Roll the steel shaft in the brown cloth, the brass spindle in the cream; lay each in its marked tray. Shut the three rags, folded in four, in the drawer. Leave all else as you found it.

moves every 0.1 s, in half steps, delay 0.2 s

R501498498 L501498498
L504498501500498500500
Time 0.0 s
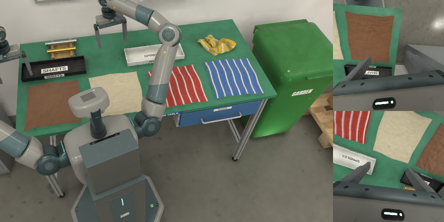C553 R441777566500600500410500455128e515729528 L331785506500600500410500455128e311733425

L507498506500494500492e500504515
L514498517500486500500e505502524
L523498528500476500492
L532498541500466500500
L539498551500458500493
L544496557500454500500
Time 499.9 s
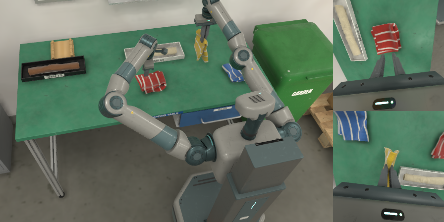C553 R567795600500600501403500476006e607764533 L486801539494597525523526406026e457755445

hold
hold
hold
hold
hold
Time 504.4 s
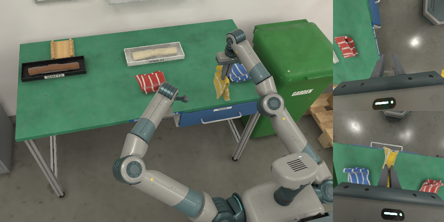C553 R589795527500600501403500476006e629765460 L508801466494597525523526406026e480755373

hold
hold
hold
hold
hold
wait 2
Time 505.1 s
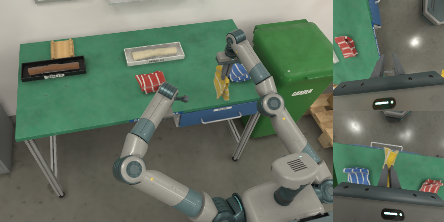C553 R589795527500600501403500476006e629765460 L508801466494597525523526406026e480755373

L512502501502500501500
L522508502
L544518507506500502500
L563526512508500502500
L585536517510500503500
L600544521512500503500e521482535
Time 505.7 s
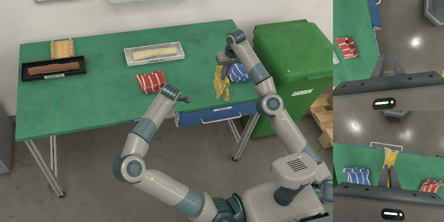C553 R589795527500600501403500477006e628765460 L513803467493596527523528407026e480755374

L610550522513500504500e527476541
L614552523514500502500e533474549
L614552523514500502500e538474557
L614552523514502502500e544474563
L616552524514502502500e551472569
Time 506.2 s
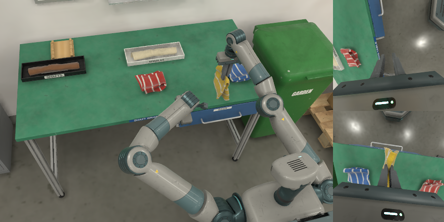C553 R589795527500600501403500477006e628765460 L531812471491593534523536409026e484751380

L617552522514502502500e559472576
Re512498508 L619552522514500502500e566472580
L617552522514500502500e573476586
L616552524514500502500e580478588
L614550525514502502500e586482590
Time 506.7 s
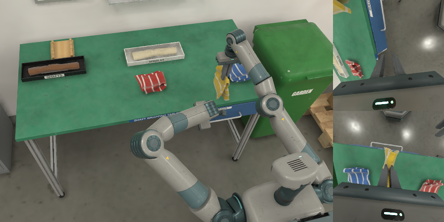C553 R589795527500600501403500476006e628765460 L555823476488589544522545413026e498743396

L609550526514502502500
L602550528514502502500
L593550531512500501500
L585548535512500501500e585510581
L579546538510500501500
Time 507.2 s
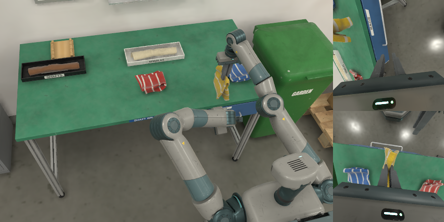C553 R589795527500600501403500477006e628765459 L573833481487585551520552417026e512741410

L572544538510502501500
L570544539510502503500
L570544539510500503500
L570544539510500503500e576532566
L568544539510500501500e578532560
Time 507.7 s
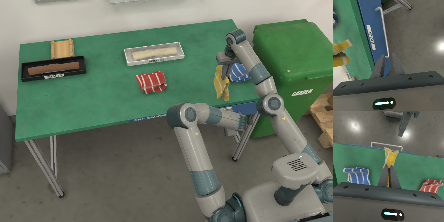C553 R589795527500600501403500476006e628765460 L588842489486581556519558421026e528743425

L563540535510500501500
L556536531510500501500
L543526523
L531518515
L518508509
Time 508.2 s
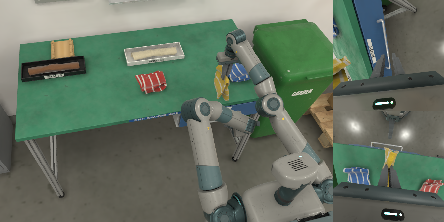C553 R589795527500600501403500477006e627765459 L601851497484577561519563425026e544750437

L510504503502502501500
hold
hold
hold
L499502504502500501500
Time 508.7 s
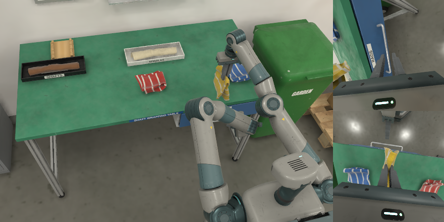C553 R589795527500600501403500477006e627765459 L603852498484577562518564426026e547751439

L497508510506500502500
L494518519510500503500
L494528527515500505497
L492532533517500505500
L494534536518500503500
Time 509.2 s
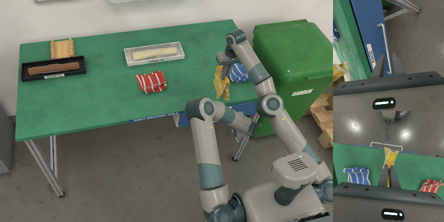C553 R589795527500600501403500476006e627765459 L602854500484575565518567428026e547752440

L492532533514500502500e516536523
L493528529510500501500e511532520
L495524526508500502500
L495520524504500501500
L494520521
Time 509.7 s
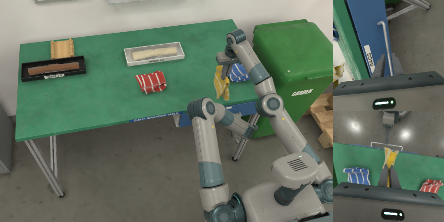C553 R589795527500600501403500477006e627765459 L601861507482568571516574434023e550759445

L494518521
L495514517
L497510512500500500477
L498506506
L499504504
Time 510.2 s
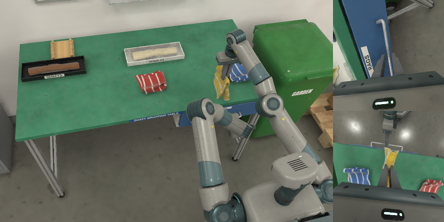C553 R589795527500600501403500476006e627765459 L600864511482567572516574435023e550763447

hold
L500502506
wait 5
L499502504
L500502500
L501502496
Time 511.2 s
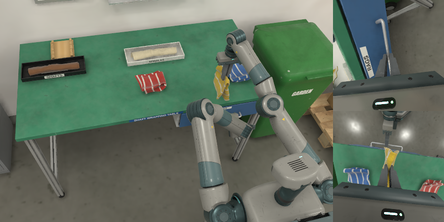C553 R589795526500600501403500476006e628765459 L600865511482567572516574435009e550764447

L503500490
L505500485
L506500479
L508498471
L510498465
L512498460
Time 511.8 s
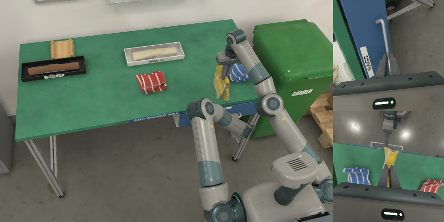C553 R589795527500600501403500477006e627765459 L600865511482566572516575436009e550764447

L513498456494500498500
L512498451492500498500
L514498446490500497500
L516498440490500497500
L517498436490500499500
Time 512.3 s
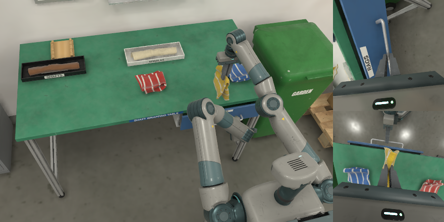C553 R589795527500600501403500476006e627765459 L601865505482567572516574435009e551763447

L517498436490500499500
L517498436488500499500
L517498434488500497500
L517498434487500496500
L517500434487500496500
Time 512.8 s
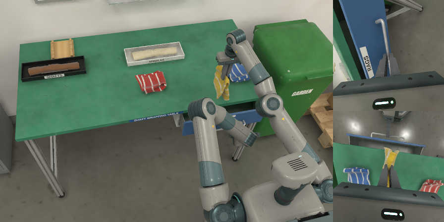C553 R589795527500600501403500476006e627765459 L604865495483571568517570431010e551762446

L517500434487500496500
L517500434487502496500
L517500434485502495500
L517500434485502495500
L517500434485500495500
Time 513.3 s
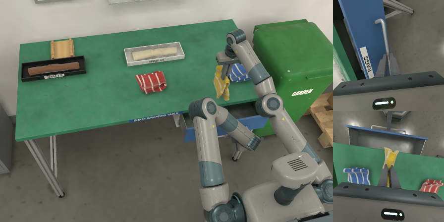C553 R589795527500600501403500476006e627765459 L606865484484576563519565426010e552760446

L517500434484500497500
L518502432484500497500
L518502432484500497500
L517502436485500495500
L516502440485502495500
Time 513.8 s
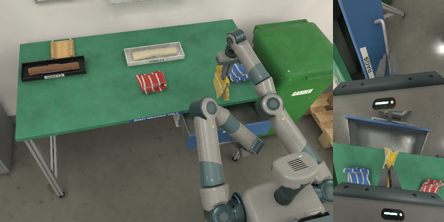C553 R589795527500600501403500476006e627765459 L609865474486581557520558421010e552759445

L513502450487502496500
L510502459
L507502471492500498500
hold
L504502487
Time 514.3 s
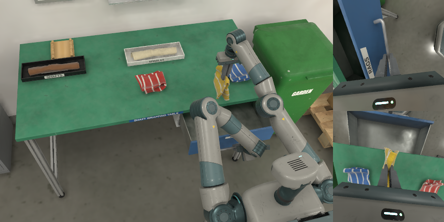C553 R589795527500600501403500476006e627765459 L611865464487585551521552417010e553759445

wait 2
L503502488
L504502487
L503502482494500498500
L504502478
L505502476492500500500
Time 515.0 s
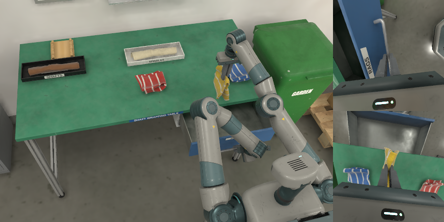C553 R589795527500600501403500476006e627765459 L612865463488586550521552417009e553759445

L505502474492500500500
L505502474492500500500
L505502474492500498500
L506502473492500498500
L506502473492500498500
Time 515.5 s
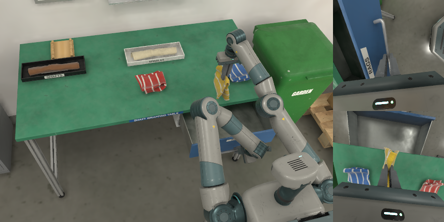C553 R589795527500600501403500477006e627765459 L612865460488587548521549416009e553758445

L506502473492500498500
L506502473492500498500
L505502474492502498500
L505502474492502498500
L505502474492500500500
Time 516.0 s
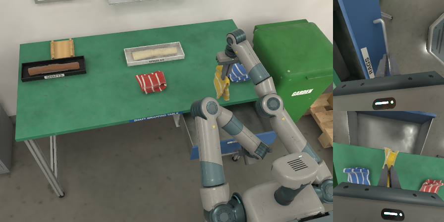C553 R589795527500600501403500476006e627765459 L613865457488588546522547414009e554758445

L506502473492500500500
L506502473492500500500
L506502473
L505502474492500500500
L505502474
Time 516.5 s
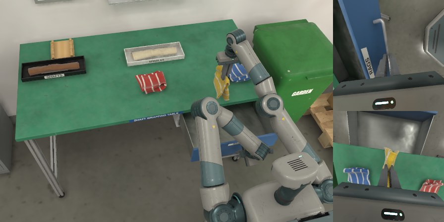C553 R589795527500600501403500476006e627765459 L614865454489590543522545413009e554758445

L505502474492500498500
L506502473492502498500
L506502473492502498500
L506502473492502498500
L505502474492500500500
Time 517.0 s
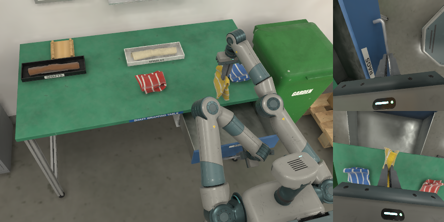C553 R589795527500600501403500476006e627765459 L615865451490591541522542412009e554758445

L505502474492500500500
L505500474492500500500
L506500473492500500500
L506500473492500500500
L506500473492500498500
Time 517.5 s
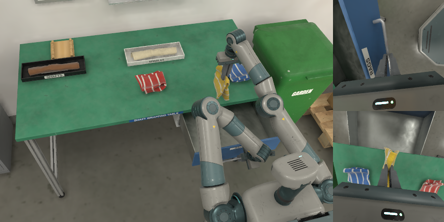C553 R589795527500600501403500476006e627765459 L616865448490592538522540411009e555759445

L505500474492502498500
L505500474
L505500474492502498500
L505500474
L505500474492500500500
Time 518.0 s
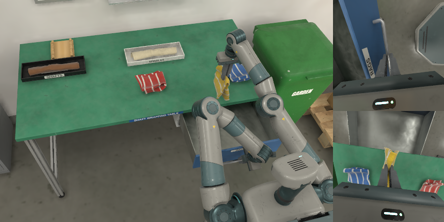C553 R589795527500600501403500477006e627765459 L616865444491593536523537410009e555759445

L505500474
L505500474492500500500
L505500474
L505500474492502500500
L505500474
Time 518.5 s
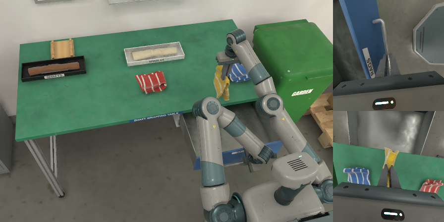C553 R589795527500600501403500476006e627765459 L617865441492594533523534409009e556759446

L505500474492502500500
L505500474
L506500473492500500500
L506500473
L505500474492500500500
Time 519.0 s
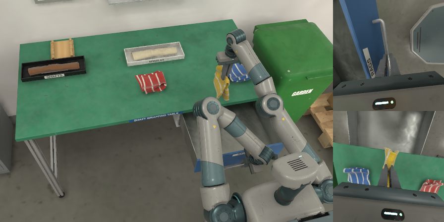C553 R589795527500600501403500476006e627765459 L618865438492595531523532408009e556759446

L505500474
L505500474492502498500
L505500474492502498500
L505500474
L504500478
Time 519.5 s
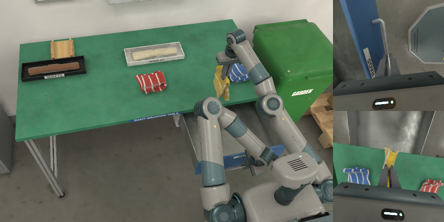C553 R589795527500600501403500476006e627765459 L619865435493596528523529407009e557759446

L504500480494500500500
hold
hold
hold
hold
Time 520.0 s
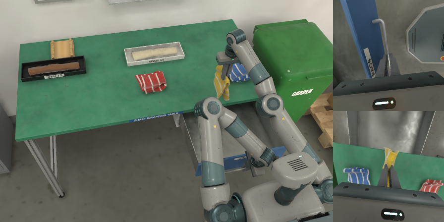C553 R589795527500600501403500476006e627765459 L619865433493596527523527407009e557760446

L501498498500500500500
hold
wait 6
L501498498500500500505
L500498494498500499500
L501498490498502499510
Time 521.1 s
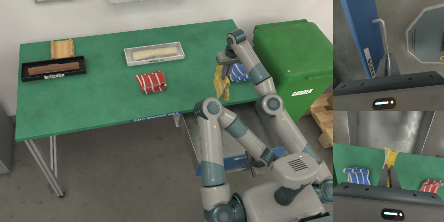C553 R590795527500600501403500476006e627765459 L619865433493596526524527407009e557760446

L499496489496502501508
L501492490498502499504
L501480490
L503466488500500500500
L503448484
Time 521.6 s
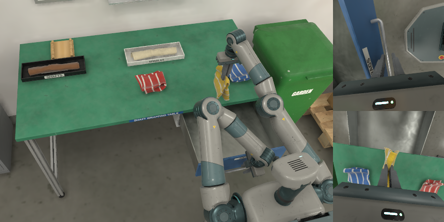C553 R590795527500600501403500476006e627765459 L619864431494597525523526406023e556759446

L503436482498500499500
L506426481
L506426481496500499500
L505434483e480460469
L503454488e483474478
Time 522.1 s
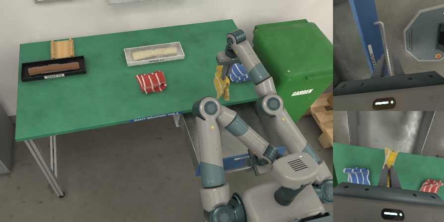C553 R589795527500600501403500476006e627765459 L620854429494597524523525406023e554754442

hold
hold
hold
L501498498
hold
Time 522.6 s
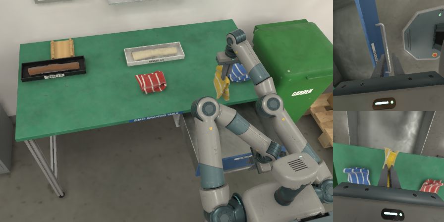C553 R590795527500600501403500477006e627765459 L620847427494597523523524406023e552748438

hold
R499502496e557488531
R500504487499500502500e605478554
R500506473498500506500e645470566
R500510452496500513500e653474561
R496514434495500517500
R491520416493500523500
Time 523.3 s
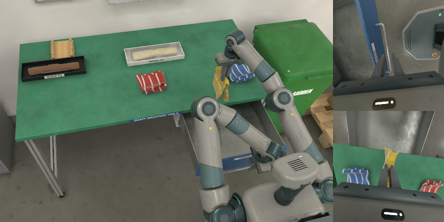C553 R589796525499600501403499476006e639762465 L620847427494597523523524406023e552748438

R488524405493500525500
R486526400492498527500
R485526395492498527500
R485524395490498528500
R482526399490500528500
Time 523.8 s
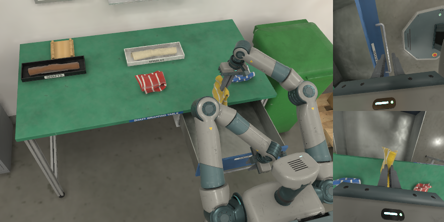C553 R587800510485599498404485476006e667760474 L620847427494597523523524406023e551748438

R479530408490500528500
R472538419490500528500
R463548435490500528500
R456556452492500529500
R449564466492498529500
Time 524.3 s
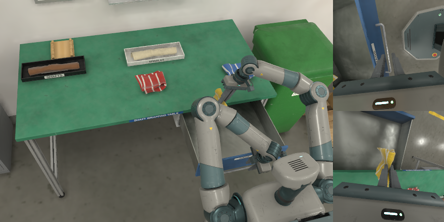C553 R583806492467594493408467477006e683765478 L620847427494597523523524406023e551748438

R445568475492498529500
R442570479492498529500
R441570481492500529500
R442570483493500529500
R444568484493500529500
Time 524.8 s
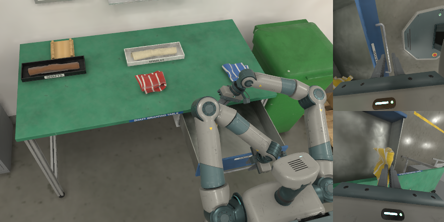C553 R573819487450586488417449479006e688778483 L620847427494597523523524406023e551748438

R450568487494500527500
R455564489493500525500
R462562495493500523500
R469558499496500522500
R478556504496500520500
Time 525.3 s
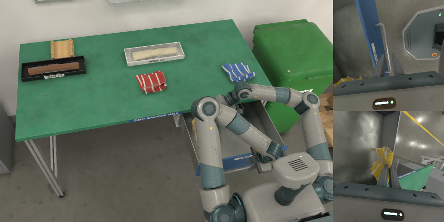C553 R563833484436575484427434482006e689794487 L620847427494597523523524406023e552748438

R486554506497500518500
R497552510496500513500
R507548510
R521544514
R531542515
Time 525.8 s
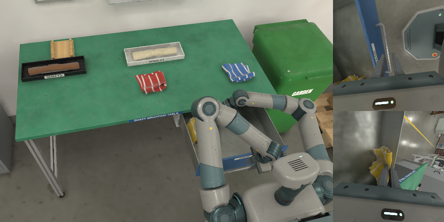C553 R559844486427566482436425484006e691808488 L620847427494597523523524406023e552748438

R539540518501502498500
R542540519501502496500
R544538519
R546538520502500494500e533514495
R547538516502500494500e533510495
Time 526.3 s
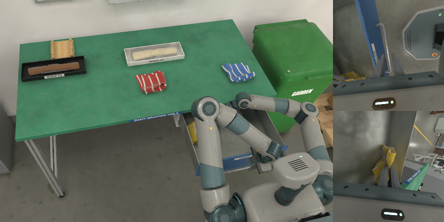C553 R565852489427566482436425484006e697815488 L620847427494597523523524406023e552748438

R549538517502500494500
R548536514502500494500
R550536515502500494500
R548534514502500494500
R548532514502498494500
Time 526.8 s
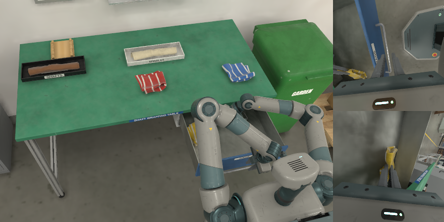C553 R576861493430569483433427484006e706818486 L620847427494597523523524406023e551748438

R546528514502500494500
R545526511502500494500
R545524511502500494500
R543522509
R540520507501500496500
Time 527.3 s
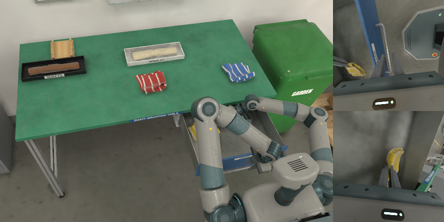C553 R584866496432571483431430483006e711820485 L620847427494597523523524406023e551748438

R534516506501500496500
R524510505
R516506503
hold
hold
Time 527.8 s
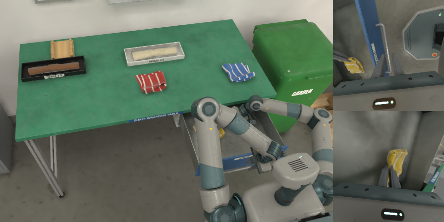C553 R591870497433573484429431482006e717822483 L621847427494597523523524406023e551748438

R501500498
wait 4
R497498497
R494498498
hold
hold
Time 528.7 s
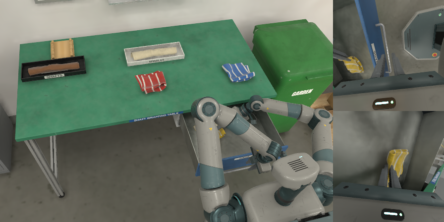C553 R592870498434573484429432482006e717822483 L621847427494597523523524406023e551748438

R499498498
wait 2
L499496498
R499496498500500500505 L498494499
R497494497 L496488499
R495492496 L496484499
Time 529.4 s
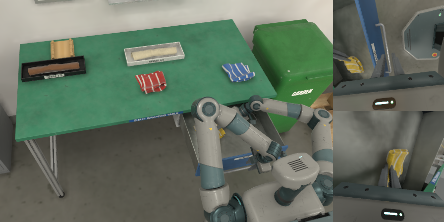C553 R591870498434573484429432482011e717822483 L620846427494597523523524406023e551748438

R492492498 L494480498500498500500
R490492497500500500508 L494478498500498500503
R492492498 L494476500
R495490496 L493476502
R499486498 L488472507500498500500
